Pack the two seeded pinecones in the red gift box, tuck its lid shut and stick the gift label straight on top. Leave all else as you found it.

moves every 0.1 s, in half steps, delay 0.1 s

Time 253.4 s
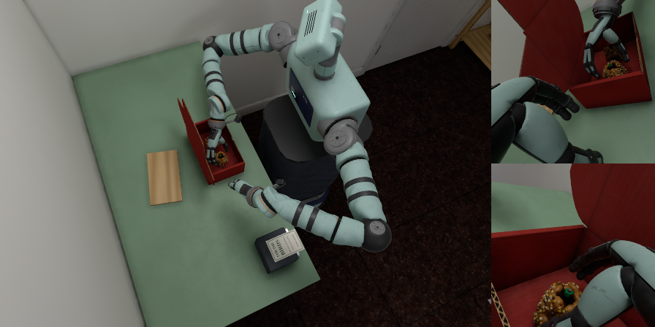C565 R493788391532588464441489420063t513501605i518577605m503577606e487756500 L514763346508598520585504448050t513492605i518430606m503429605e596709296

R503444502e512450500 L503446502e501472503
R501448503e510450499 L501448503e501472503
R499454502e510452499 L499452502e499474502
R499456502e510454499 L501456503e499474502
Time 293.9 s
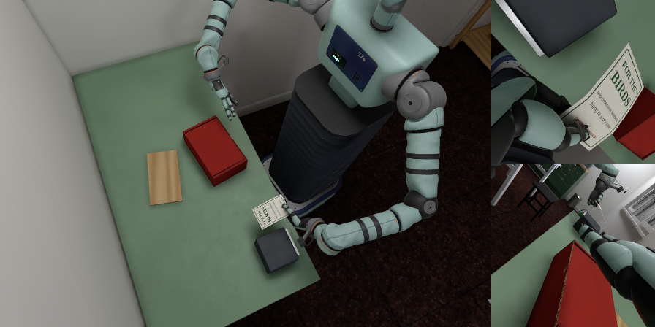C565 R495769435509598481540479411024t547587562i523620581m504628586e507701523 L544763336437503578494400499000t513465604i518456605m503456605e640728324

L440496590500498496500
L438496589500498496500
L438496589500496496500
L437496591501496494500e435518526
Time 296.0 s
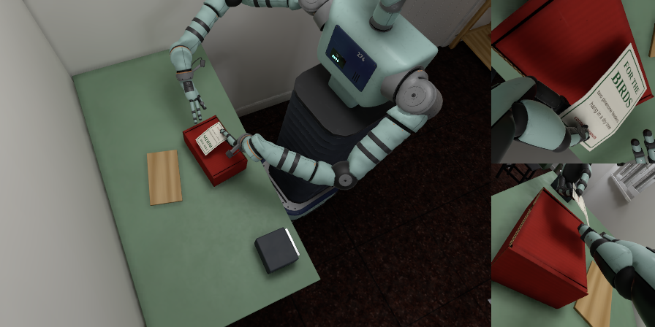C565 R467771435503599486524485404024t547587562i523620581m504628586e503703512 L495762402432511572480402495000t513465604i518456605m504456605e591733348

hold
hold
R504498490503498502500 L503502499
R502500478506494501500 L504508500
R502502462508490502500 L506514499498500499500
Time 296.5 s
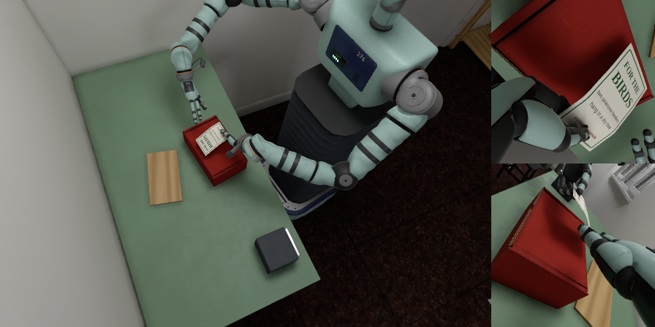C565 R467772433503599487525487404024t547587562i523620581m504628586e502703509 L495763402432511572480402495000t513465604i518456605m504456605e592734348

R505506449512488503500 L506520499497498498500
R506510445514486504500 L504524500
R507512446511488505500 L504522500498500499500
R511514455507492504500 L504518500
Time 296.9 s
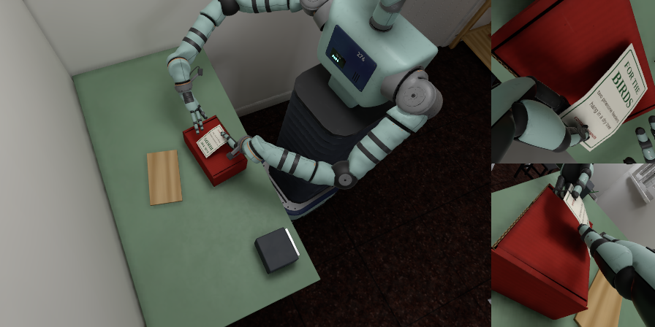C565 R467774423502600496534496406024t547587562i523620581m504628586e499704495 L496768402431512572479402497000t513465604i518456605m504456605e592735349

R512516465503496502500 L504512500
R510514476 L504506500
R509510485 L503502499t500493497i500505498m500503498
R506510494 Lt500498499i500502499m500501499
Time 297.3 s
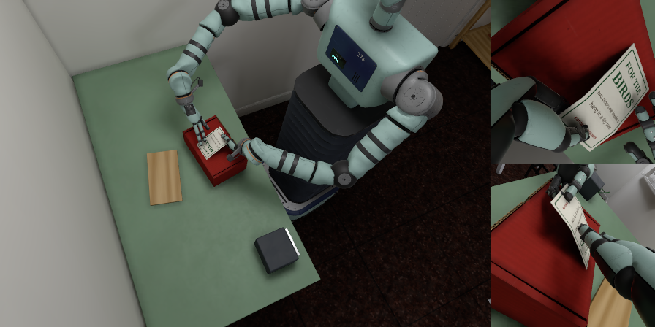C565 R469778416501600499537498407024t547587562i523620581m504628586e499706489 L496771402431513572479402497000t513465604i518456605m504456605e592736350

R504514498 Lt500501500i500499500m500499500
R503518499 Lt500501500i500498500m500498500
R502520501 Lt500502500i500498500m500498500
R503518502 Lt500502500i500497500m500497500
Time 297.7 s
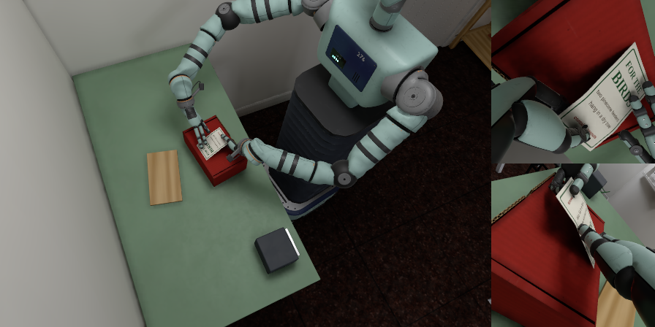C565 R469782415501600499537498407024t547587562i523620581m504628586e500709487 L496771401431513572479402497000t513466604i518455605m504455605e592736350

R502514504 Lt500506500i500493500m500494500
Lt500506500i500492500m500494500
Li500493500
R503500499 Lm500498501
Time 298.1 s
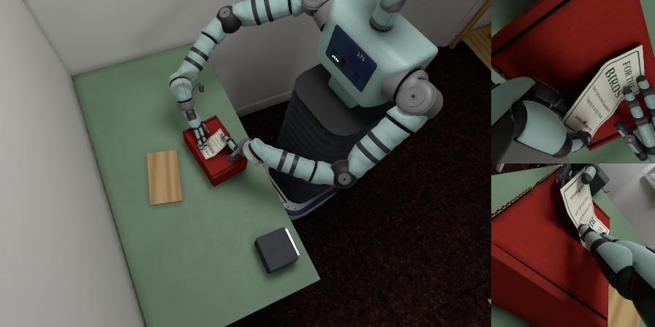C565 R469785416501600498537498407026t547587562i523620581m504631583e500711487 L496771402431513572479402497011t513472604i518447605m504449605e592736350

Rm500497504 L503498499
hold
Rm500496505 Li499500500
Li499501500
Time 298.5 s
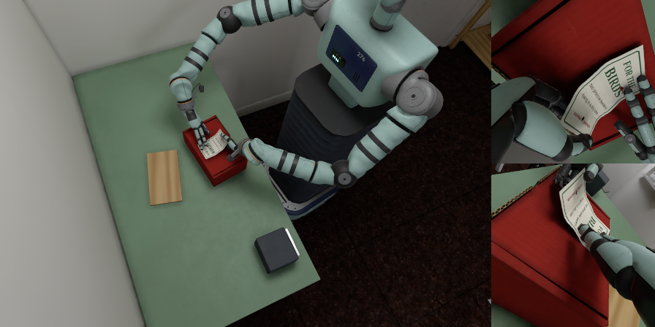C565 R469785416501600498537497407026t547587562i523620581m504631583e501711487 L496771402431513572479402497014t513473604i518445605m504448606e592736350

Rm500495506 Li500502500
hold
Rm500495506 Li500502500
Rm500494506
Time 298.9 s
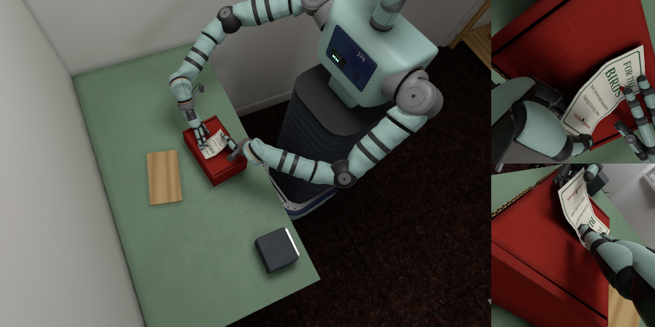C565 R469785416501600497537497407026t547587562i523620581m504631584e501711487 L496771402431513572479402497013t513473604i518446605m504448606e592736350

Li500501500
Rm500494506
L504496500
R502504501 L510496504i500501500
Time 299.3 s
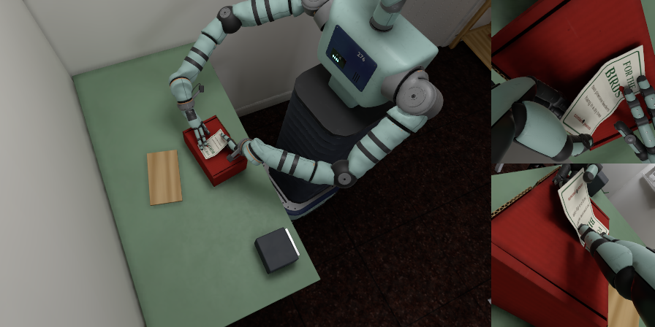C565 R469785416501600497537497407025t547587562i523620581m504630584e501711487 L496771401431513572479402497013t513473604i518447605m504448606e592736350

R501506503 L516496508
Ri499499501 L524494510
Ri499499501 L532492508i500503499e527522505
L540486504e545554542
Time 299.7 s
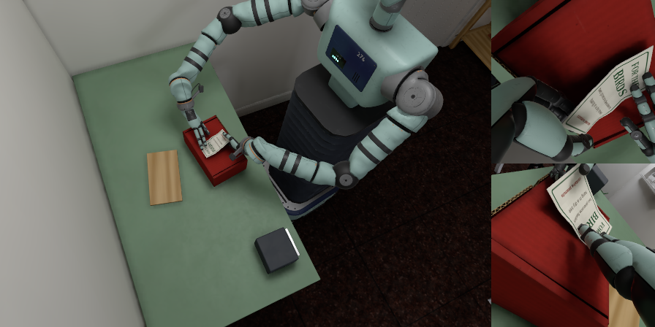C565 R469786416502600497537496407026t547587562i523621580m505631583e501711487 L499771403431513571479402498014t513473604i518446606m504448606e596739350

R503504499i499500501m498494508 L545482488i500502499e557570568
R502508501m498493508 L548480468499500502500e558560566
R502510501i500500501m498491509 L552474450497498505500t500506501i500495500m500494500e556542539
Ri501500499m498491510 L554468435494498510500t500512500i500487500m500489499e558522498
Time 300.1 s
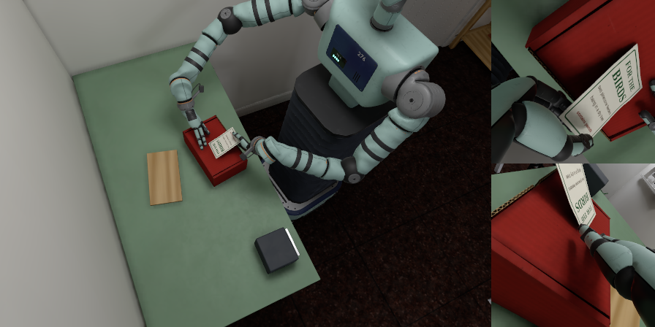C565 R469786416502600496537496407027t547587562i522621581m504632582e501712486 L510767399431513572480402498012t513473604i518449605m504448606e609751362

R501494498i501500500m498490511 L554464428491500515500t500516501i500479500m500485500e559510468
R503464495i501499501m498490511 L554460423488500519500t500514500i499479499m500487500e562502461
R520452503i500501498m498491510 L548462433491500518500i499483498e555500468
R553466521m500498502 L537470455493502515500e540498477
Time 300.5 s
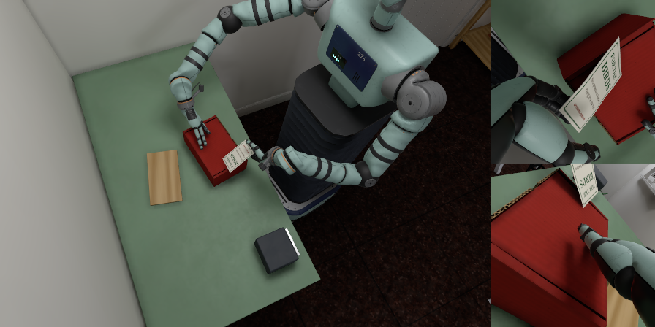C565 R469782415501600497537497407022t547587562i523620583m502624591e500708490 L521759383429511570491401506047t513489605i517427605m504432605e622753355

R562492529i500501498m501504495 L525482475495502509500e523498486
R535514519m501504495 Li500500501
R509530508m501505494 L503496499i501503501
R500538504 Li501505502
